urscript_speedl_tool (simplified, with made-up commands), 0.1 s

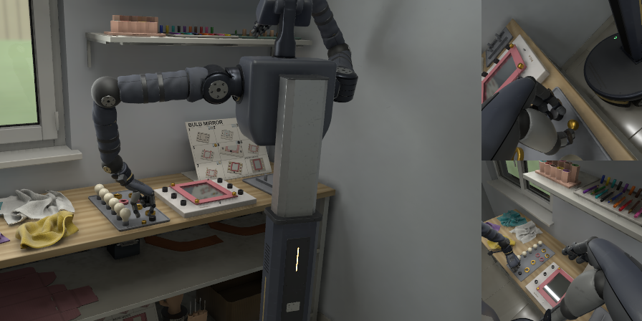R 102 44 1817, -26 87 -42, -85 0 52, 96, tips 15 -12 123, 21 106 124, 4 106 125, -13 107 122, -28 104 102. L -321 696 1619, 0 100 0, -93 0 -37, 13, tips 15 -27 124, 15 -67 126, 6 -44 74, -10 -40 66, -21 -39 60. Base. Camera 1503, 1 28 96, 100 -5 0

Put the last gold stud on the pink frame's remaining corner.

right: speedl(in_tool([0.000, 0.000, 0.000, 0.00, 0.00, 0.00]), a=5)
right: rq_move(0)
right: set_thumb([0.000, 0.000, 0.000])
right: set_index([0.000, 0.000, 0.000])
right: set_middle([0.000, 0.000, 0.000])
right: set_ring([0.000, 0.000, 0.000])
right: set_little([0.000, 0.000, 0.000])
left: speedl(in_tool([-0.005, 0.009, 0.059, 0.00, 0.00, 0.00]), a=5)
left: rq_move(219)
left: set_thumb([0.000, 0.000, 0.000])
left: set_index([0.000, 0.000, 0.000])
left: set_middle([0.000, 0.000, 0.000])
left: set_ring([0.000, 0.000, 0.000])
left: set_little([0.000, 0.000, 0.000])
set_base([0.000, 0.000, 0.00])
